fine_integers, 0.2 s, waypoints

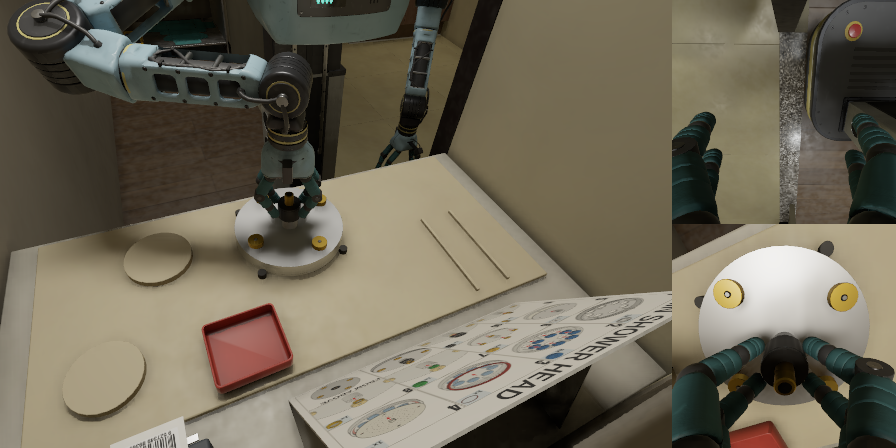R 360 -202 889, 0 0 -100, 35 94 0, 31, tips 18 -24 131, 19 24 131, -19 24 131, -19 -24 131. L 0 310 578, 0 0 -100, 0 -100 0, 112, tips 19 66 131, 19 -66 131, -19 -66 131, -19 66 131. Base. Camera 818 -359 1358, -60 33 -73, 41 91 8
36013,-20226,88947,5574,30879,57,3120,1839,-2385,13097,1857,2355,13059,-1857,2393,13066,-1857,-2398,13104,-16,31000,57760,-31415,-6,35,11170,1857,6610,13104,1857,-6612,13102,-1857,-6610,13103,-1857,6615,13101,0,0,0

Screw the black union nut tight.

36012,-20158,88915,-11074,29333,29,3252,1829,-2364,13059,1857,2440,13157,-1857,2411,13060,-1857,-2269,13023,-69,31001,57732,-31416,-7,27,11170,1857,6612,13103,1857,-6612,13102,-1857,-6612,13102,-1857,6616,13100,11,5,5
